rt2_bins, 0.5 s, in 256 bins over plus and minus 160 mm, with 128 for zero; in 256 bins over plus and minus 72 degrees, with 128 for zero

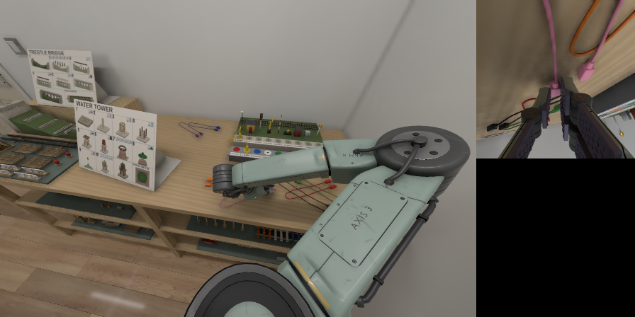R 619 -49 31, 46 -56 -68, 88 41 25, 11. Base. Camera 238 13 532, 72 11 -68, 15 -99 0

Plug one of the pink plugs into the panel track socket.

0 145 108 183 142 136 111 255 128 128 128
